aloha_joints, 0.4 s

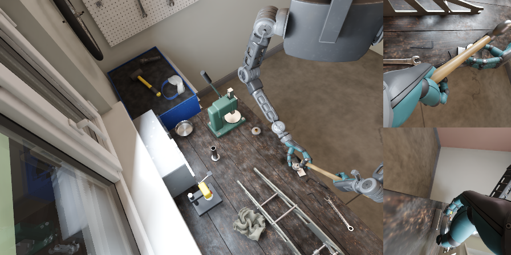R joints -3 17 -48 83 -53 3 -5, 418 32 24, 86 14 -49, -12 99 9, 64, tips 16 16 125, 21 84 126, 4 106 126, -13 107 121. L joints 42 34 -65 61 86 -82 -1, 422 220 73, -85 -6 -53, -49 49 73, 0, tips 8 -66 107, 14 -32 94, 5 -51 67, -8 -37 61. Torso joints 664. Base. Camera 968 -103 1243, -43 -35 -83, -36 91 -20
[0.727, 0.589, -1.126, 1.064, 1.496, -1.437, -0.009, 0.00, 0.008, -0.066, 0.107, 0.014, -0.032, 0.094, 0.005, -0.051, 0.067, -0.008, -0.037, 0.061, -0.045, 0.303, -0.840, 1.452, -0.930, 0.055, -0.084, 0.67, 0.016, 0.016, 0.125, 0.021, 0.084, 0.126, 0.004, 0.106, 0.126, -0.013, 0.107, 0.121, 0.664, 0.000, 0.000, 0.000]

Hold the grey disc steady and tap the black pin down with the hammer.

[0.756, 0.567, -1.036, 1.098, 1.588, -1.543, -0.071, 0.00, 0.016, -0.081, 0.094, 0.010, -0.029, 0.086, 0.005, -0.051, 0.063, -0.012, -0.038, 0.056, -0.049, 0.310, -0.840, 1.458, -0.929, 0.054, -0.083, 0.68, 0.016, 0.015, 0.125, 0.021, 0.085, 0.126, 0.004, 0.106, 0.126, -0.013, 0.107, 0.121, 0.664, 0.000, 0.000, 0.000]
